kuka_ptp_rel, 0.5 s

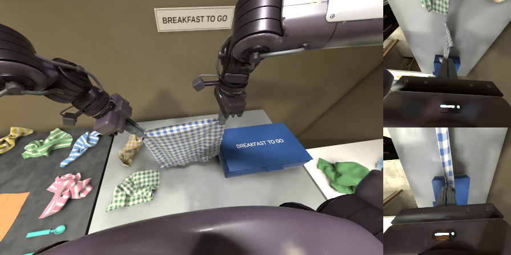R joints 144 38 -121 121 -73 38 76, 399 -150 341, 0 1 -100, 100 3 0, 2. L joints 133 59 -112 126 -63 34 -102, 392 122 335, 1 -41 -91, 100 2 0, 2. Torso joints 765. Base. Head -8 52. Camera 129 -10 669, 61 -9 -79, -14 -99 0

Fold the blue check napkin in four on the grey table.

R: PTP_REL {A1 0.70, A2 0.02, A3 0.44, A4 -0.18, A5 -0.97, A6 0.90, A7 0.46}
R: GRIP(0.0)
L: PTP_REL {A1 0.23, A2 -0.17, A3 0.34, A4 -1.28, A5 -0.36, A6 1.57, A7 -1.39}
L: GRIP(3.8)
